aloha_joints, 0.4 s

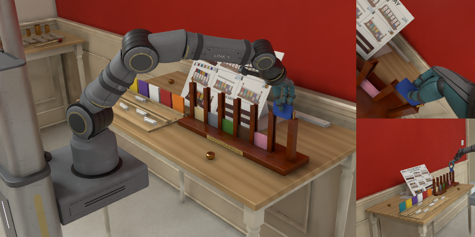R joints 69 36 42 75 2 44 -41, 527 -298 969, 5 0 -100, 100 0 5, 4, tips 12 32 105, 18 49 106, 4 49 106. Torso joints 469. Base. Camera -419 -1017 1461, 56 72 -41, 78 -63 -5
[1.201, 0.629, 0.727, 1.308, 0.030, 0.766, -0.708, 0.05, 0.012, 0.032, 0.105, 0.018, 0.049, 0.106, 0.004, 0.049, 0.106, 0.469, 0.000, 0.000, 0.000]

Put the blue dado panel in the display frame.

[1.218, 0.684, 0.732, 1.366, 0.041, 0.683, -0.756, 0.00, 0.012, 0.042, 0.102, 0.017, 0.044, 0.105, 0.004, 0.045, 0.105, 0.469, 0.000, 0.000, 0.000]
